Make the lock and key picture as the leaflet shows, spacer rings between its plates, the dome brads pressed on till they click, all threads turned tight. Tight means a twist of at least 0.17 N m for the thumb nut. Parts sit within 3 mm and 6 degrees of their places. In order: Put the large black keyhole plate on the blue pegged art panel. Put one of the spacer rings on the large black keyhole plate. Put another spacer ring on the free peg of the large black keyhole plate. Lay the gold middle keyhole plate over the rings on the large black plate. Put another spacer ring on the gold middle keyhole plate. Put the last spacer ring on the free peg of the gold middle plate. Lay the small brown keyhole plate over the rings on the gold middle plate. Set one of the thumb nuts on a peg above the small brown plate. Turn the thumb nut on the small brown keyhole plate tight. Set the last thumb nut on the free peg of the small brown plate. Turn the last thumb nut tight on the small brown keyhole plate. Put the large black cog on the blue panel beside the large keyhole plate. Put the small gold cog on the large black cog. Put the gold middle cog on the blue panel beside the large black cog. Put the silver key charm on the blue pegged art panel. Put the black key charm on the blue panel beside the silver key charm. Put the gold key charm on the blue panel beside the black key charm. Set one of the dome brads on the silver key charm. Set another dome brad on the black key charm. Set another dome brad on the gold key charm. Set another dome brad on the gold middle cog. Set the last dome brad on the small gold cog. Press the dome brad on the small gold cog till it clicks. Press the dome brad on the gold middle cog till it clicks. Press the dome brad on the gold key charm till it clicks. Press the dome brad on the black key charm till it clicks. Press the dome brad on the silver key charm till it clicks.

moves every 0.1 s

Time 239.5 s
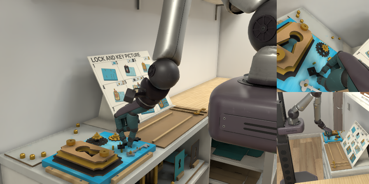C513 R491579425502600503422500563000t515539624i516555625m507546563r490543556l478542550e530445433

R501505500
R501505500t501508497i501491497
Rt500503499i500497499
R501502500t500499500i500501500
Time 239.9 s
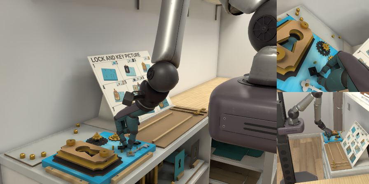C513 R491581425503600503423500564000t515539624i516555626m507546563r490543556l478542550e529446434

Rt501497500i500503500
Rt501495500i500505500
Rt500494500i499507500m500498504r500498504l501499504
Rt500494500i499507500m500497505r500499503l500499503
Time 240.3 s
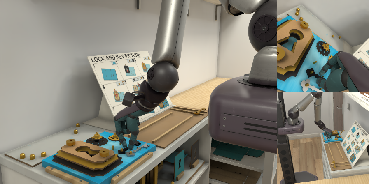C513 R491581425503600503423500564001t515536624i516557625m507545563r490543556l478542551e529447434

R501501499t500495500i499507500m500499505r500498507l501498505
Rt500496500m500500503r500499504l500499502
R501499499t500495500i499505501m500500502r500500504
R501495500t500497501i499502501m500500506r500499504l501499504
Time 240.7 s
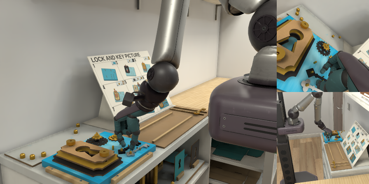C513 R491581425503600503423500564008t515531624i516564625m507543569r490541563l478540555e529447434

R503490502t500504500i500499500r500499503
R508490510t501511498i501493498m500501501r500500499l501500501
R516493519t501513497i502489497m500500497r500500497l501500497
R527497534500499501500t500497501i500500501m499500501r500500501l500500501e540495516
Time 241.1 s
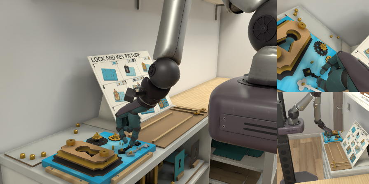C513 R492579428503600503423500564000t516538623i516559624m507544572r490540564l479539557e532444433

R537499547i499504502r500500502l500500502e554498522
R544500557499498501500t499492502m500500502r500500502l500500502e566499524
R548500561m500500501r500500501l500500501e571500521
R549500563499498501500
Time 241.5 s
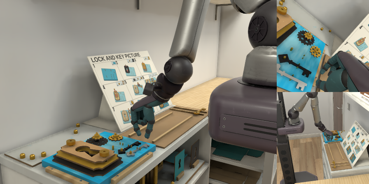C513 R502579441502600503422500563006t515531625i515562626m506543574r490540566l479539559e550443440

R550501563500498500500
R550501564500498500500
R551501563500498500500
R551500563499498501500
